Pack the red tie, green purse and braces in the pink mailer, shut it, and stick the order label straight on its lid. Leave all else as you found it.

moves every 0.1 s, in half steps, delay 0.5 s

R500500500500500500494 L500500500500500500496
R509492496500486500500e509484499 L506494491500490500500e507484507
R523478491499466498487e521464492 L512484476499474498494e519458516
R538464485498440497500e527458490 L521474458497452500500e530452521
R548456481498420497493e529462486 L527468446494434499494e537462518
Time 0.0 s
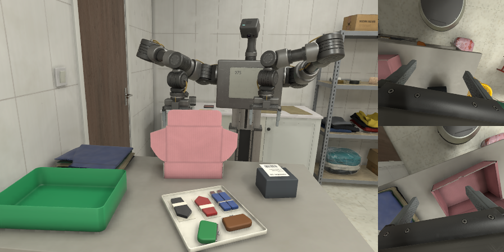C515 R488581551500600500598500479110e450495596 L590578554500600500598500479110e644491533

R549456479496408495500e531468485 L532466442494422499500e539468516
R545458477496404495493e529468489 L530466442494418499495e534470517
R540460481495404496500e527470490 L525468445493418500500e526474516
R540462481493402497494e526472491 L524470448493418500496e520468520
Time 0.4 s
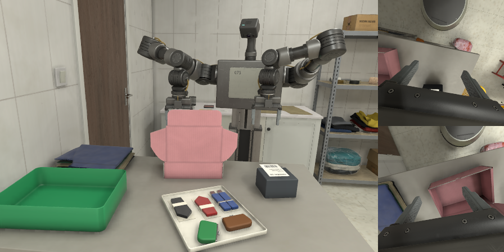C515 R492577549501600499600499503096e454490594 L592575549501600499600499497101e647484535

R539462482492402496500e525472494 L524472451491418501500e515466521
R538464485492404496494e524474495 L523474454491418501495e514478517
R537466483490404497500e525474497 L524474455492418503500e514488509
R537466483489402498494e525474497 L523474454491418504496e509478516
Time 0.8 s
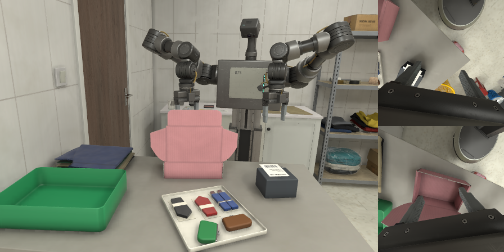C515 R502568545505600499576497565082e460483592 L598568537503600496585500553090e655478539

R536466484489404498500e525474497 L522474455489420505500e504476516
R536466484488406497494e524476500 L521474458489420505496e505488511
R534468485486404498500e526476499 L521474458489418505500e504490509
R536468484486404498494e527476500 L523476456489418505495e499482513
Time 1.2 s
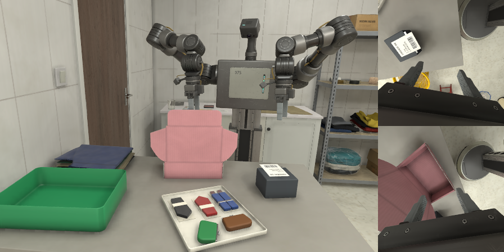C515 R510560542509600497515501599070e466477591 L604562527505600493539505592081e658473542

R536468484484404499500 L522474455489420505500e500484510
R536466484484404499494 L522474455489418508496e504494505
R536466484483406500500 L523474456489420508500e502494506
R536466484483406500500 L523474456487420509500e495486511
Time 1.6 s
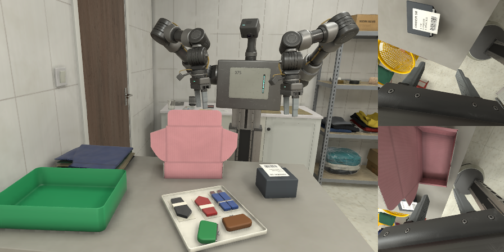C515 R518553538513599496447510584058e471472590 L608557518507599489481512597073e660470545

R537464483483406500500 L522472455487420509500e494488509
R539462482480404500500 L522470452485418511500
R539462482480404500500 L524470451485420511500e492492506
R542462482478404501500 L526466447485420511500e486490508
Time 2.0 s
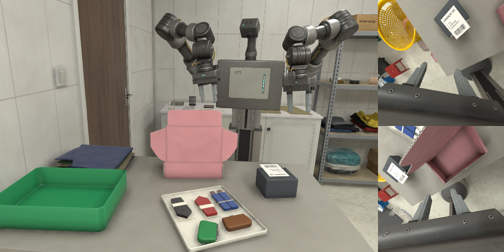C515 R525546535516599495406517529046e477466590 L613552508509599486429516568064e660467546

R545458480477406499500 L526462444485420513500e485494503
R548456478476406500500 L528460443485420513500e484500499
R546456479478416501500 L526462447487432512500e478494504
R542462482484434502500 L522468455489448508500e476494505
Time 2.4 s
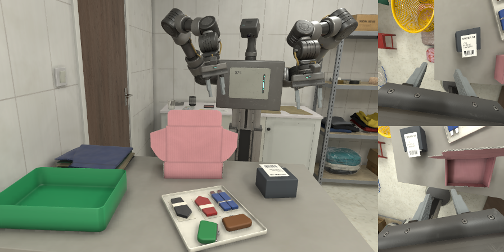C515 R533539531520598494410516460046e485461591 L618546498511598482402514515064e659465548

R526474489488458501500 L515478472494468505500
L505490489497486502500
hold
hold
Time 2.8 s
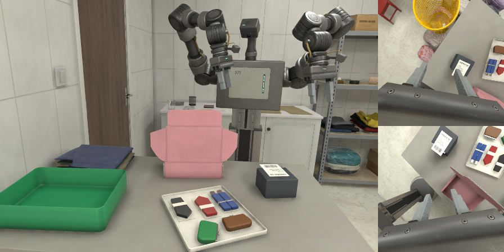C515 R543530527524597493454505411046e494456591 L623538487513597479409504460064e655464548

R500500500500500500500
B500500497
B500500491
B500500481
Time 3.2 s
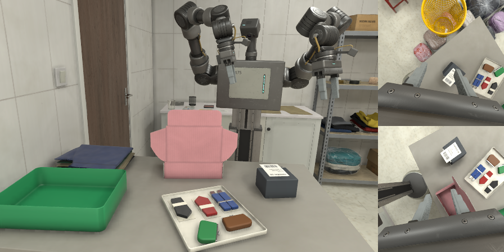C515 R547526525525597492471500404046e498454592 L625535483514597478415500447064e653464549

B500500471
R494500502 L494500502 B500500462
B500500455
L496500501 B500500447
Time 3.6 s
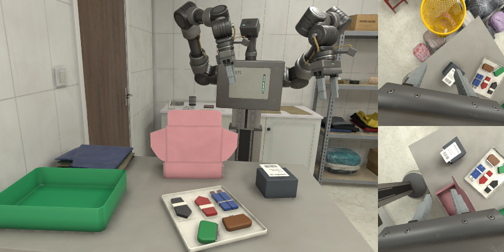C515 R546526526524597492470500405046e497454592 L624535483513597478415500448064e652464548

B500500439
L498498501 B500500435
R497500502 B500500429
B500500425
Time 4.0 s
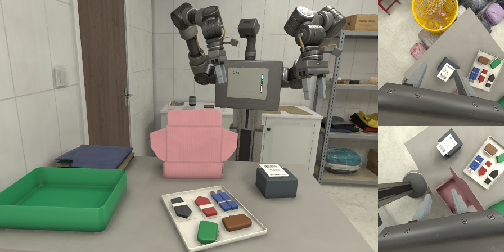C515 R532526531524597490460500408046e492454603 L605535480511597477410500457064e640464542

B500500421
R500498503 B500500419
B500500417
L500498503 B500500418
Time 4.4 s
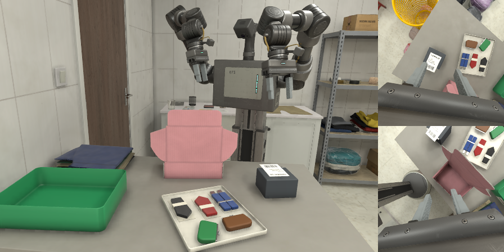C515 R510527545521597485443500418046e484454623 L571535481506597475403500476064e618464534

B500500420
B500500423
L502500499 B500500426
B500500431
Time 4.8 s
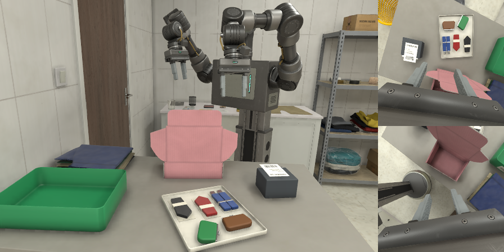C515 R486526568517597481425500434046e480454650 L531535490500597474400500500064e589464531

B500500437
B500500443
R503500498 B500500450
L503500498 B500500457
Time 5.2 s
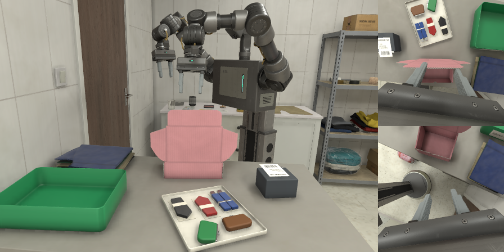C515 R470526595512597477411500454046e483454676 L494535509494597475403500523064e561464535

B500500466
B500500475
L503500498 B500500485
R501500494 L504500495 B501500493
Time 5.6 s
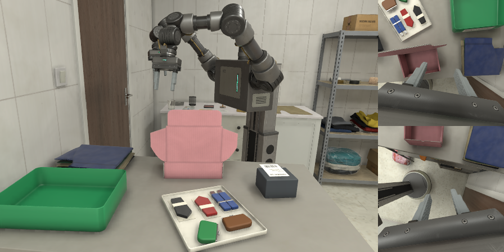C515 R462526617508597475405500470046e489454694 L471535528490597476408500540064e541464542

B507500499
R500500497 B518500501
B531500501
B543500501
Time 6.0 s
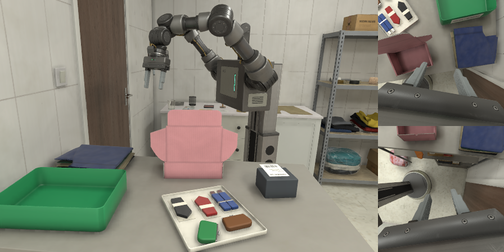C515 R460526628506597475403500478046e493454702 L462535538488597477412500547064e533464546

B552500500
R490504497 B558500500
B561500500
B562500500
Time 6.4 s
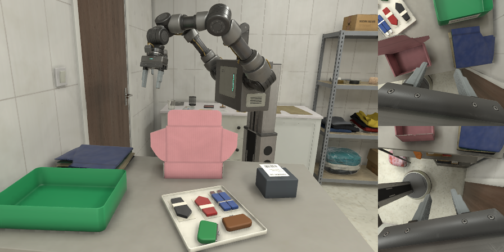C515 R455526625505597475403499478046e486454700 L457534536487596477412499547064e526464544

B559500500
B554500500
B544500500
B534500500
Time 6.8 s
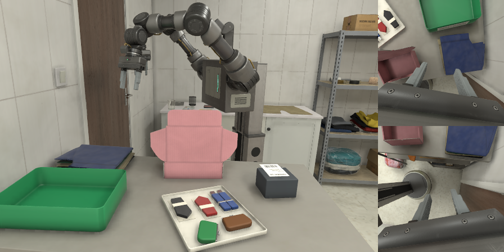C515 R430527618506597475403500478046e463454693 L432535528488597477412500547064e503464537

B521500500
B509500501
B501500506
B499500515
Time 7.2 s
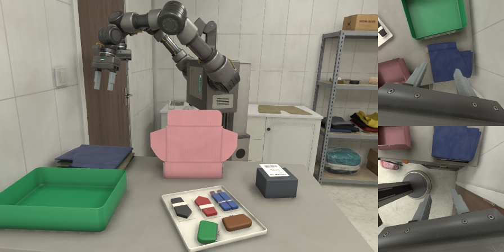C515 R407527610506597475403500478046e441454686 L409535521488597477412500547064e480464530

B500500526
L499502496 B500500537
R497502492 B500500547
B500500555
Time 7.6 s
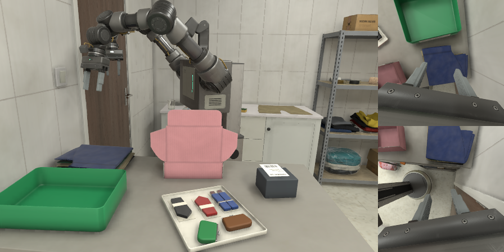C515 R402527608506597475403500477046e435454683 L405535519488597477412500547064e476464528

L506498498 B500500564
B500500569
B500500575
R500500497 B500500578
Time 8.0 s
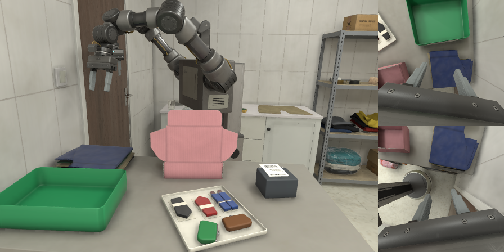C515 R405527595509597476406500467046e431454673 L417535506490597476407500537064e487464522

B500500578
L502500499 B500500578
B500500578
L502498503 B500500575
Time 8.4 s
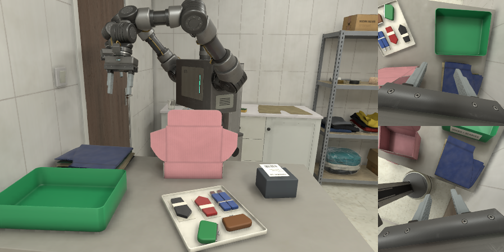C515 R416526569513597478414500448046e425454651 L447535485495597474402500518064e511464515

B500500570
B500500564
B500500557
R498500504 L497498502 B500500549
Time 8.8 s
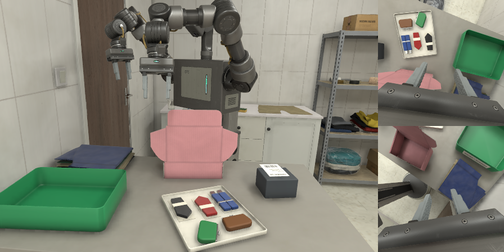C515 R435526543518597482429500430046e424454624 L484535468501597474400500494064e540464513

B500500540
L497500502 B500500529
L496500501 B500500517
R494500502 L494500502 B500500507
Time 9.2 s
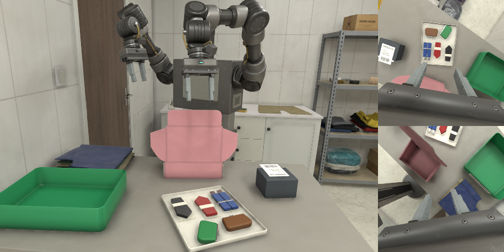C515 R454526525521597486444500417046e427454603 L517535462506597475403500475064e563464516

R494500502
hold
hold
hold
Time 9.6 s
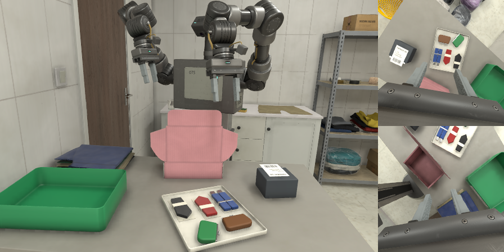C515 R465526519522597488452500412046e431454594 L533535461508597476406500466064e573464520

hold
hold
hold
hold
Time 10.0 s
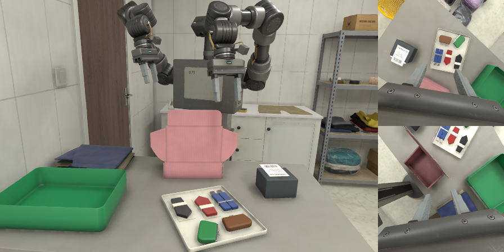C515 R464526519523597488452500412046e430454594 L532535462509597476406500466064e573464520

R500506500e500506500 L500506500e500506500
R500518500e500518500 L500518500e500518500
R500532500e500532500 L500532500e500532500
R500544500e499542498 L500544500e502542499
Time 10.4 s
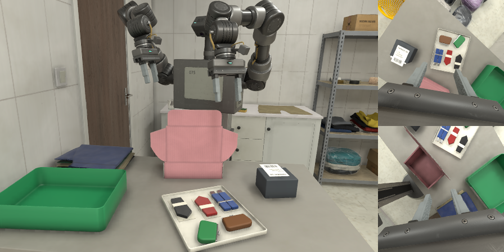C515 R464526519523597488452500412046e430454594 L533535462509597476406500465064e573464520

R500552500e496546498 L500552500e504546495
R500548500e496544498 L500548500e502544496
R500542500e499542498 L500542500e500542500
R501540502e500540500 L501538502e498540501
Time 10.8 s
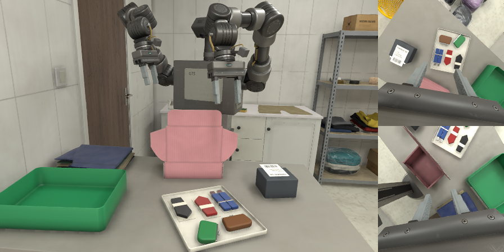C515 R464530519522597488452500412046e430458594 L533539462509597476406500466064e573468520

R501542502e500542500 L501540502e500542500
R500542500e500542500 L500542500e500542500
R500542500e500542500 L500544500e500542500
R500542500e500542500 L500542500e500542500
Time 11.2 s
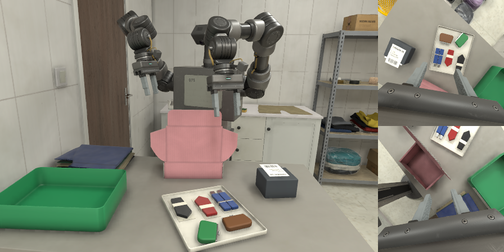C515 R464540519523597488452500412046e430467593 L532549461509597476406500465064e574477519

R500540500e501542502 L500540500e500542500
R500540500e501542502 L500540500e498542501
R500540500e501542502 L500540500e498542501
R500542500e500542500 L500540500e500542500
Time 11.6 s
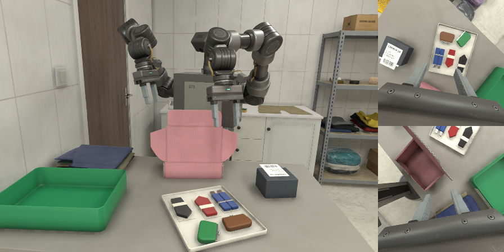C515 R464549519523597488452500412046e430476593 L533558462509597476406500466064e574486519

R500540500e500542500 L501540502e500542500
R501534502e502540503 L501534502e498538504
R501520502e504528505 L500520500e496528505
hold
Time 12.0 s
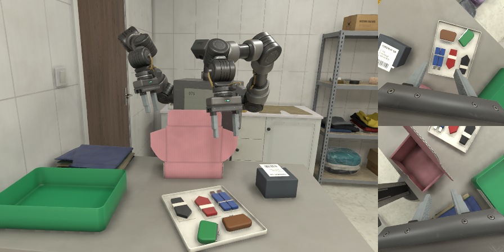C515 R464558519523597487452500412046e430485593 L533567461509597476406500466064e574495519

hold
hold
hold
L500502500
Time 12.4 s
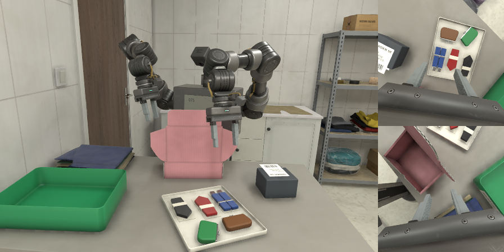C515 R464565519523597488452500412046e430493594 L533574461509597476406500466064e573503520

L499508506
L495528521
R500500500 L492554530
L493586527
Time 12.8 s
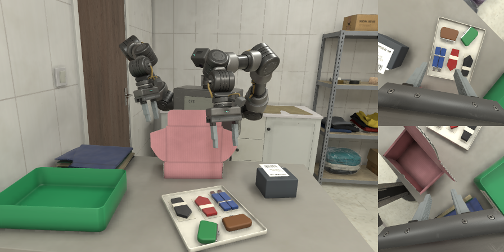C515 R464565519523597487452500412046e430493594 L533573462509597476406500466064e573503520

L497608512
L499618486
L504610468e495560462
L506592474500502500500
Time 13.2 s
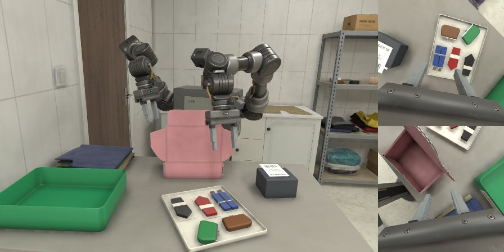C515 R464565519523597487452500412046e430493594 L532579465509597475406500466064e576505518

L503566488
L502532496e504528485
hold
hold
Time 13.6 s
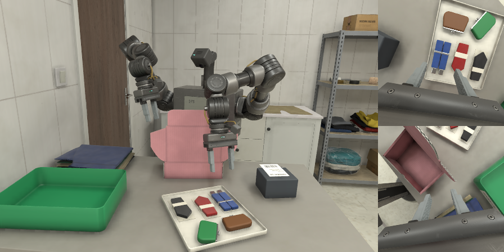C515 R464565519523597488452500412046e430493594 L531602463509597476406500465064e576516509

hold
L501520502
L501540502
R500500500 L501552502e502538482
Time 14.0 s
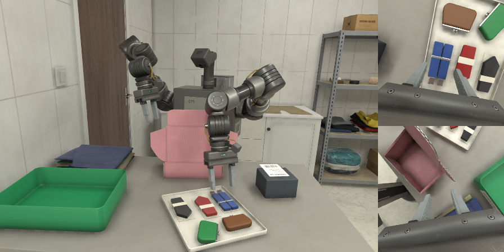C515 R464565519523597488452500412046e430493594 L532611462509597476406500466064e577522506

L500548500e503542480
L500538500e504534485
L500522500
L500510500
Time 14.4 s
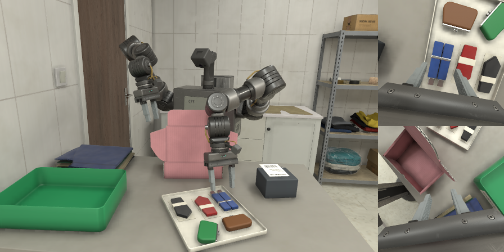C515 R464565519523597487452500412046e430493594 L532615462509597476406500466064e577525505

hold
L500500500
L500500500500500500460
L500500500500500500460
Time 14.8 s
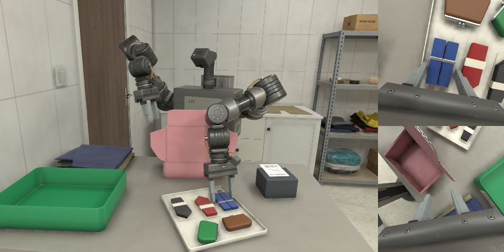C515 R464565519523597488452500412046e430493594 L532623462509597476406500466064e577531502

L500500500500500500460
L500500500500500500490
L500500500500500500490
L500500500500500500490
L500500503500500500490
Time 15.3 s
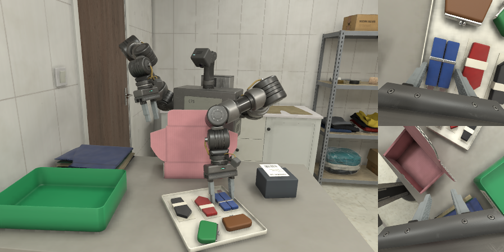C515 R464565519523597488452500412046e430493594 L532624462509597476406500466050e577532502

L500500503500500500490
L500500500500500500491
L502500499500500500490
L500500500500500500492
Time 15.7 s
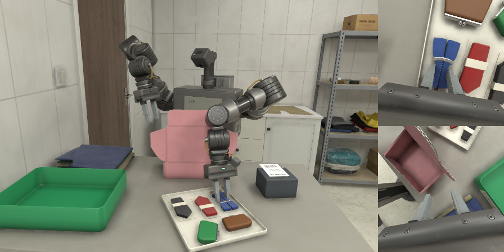C515 R464565519523597488452500412046e430493594 L532624462509597476406500466033e577532502

L500500500500500500494
L500500500500500500492
L500500500500500500495
L500494500500500500495
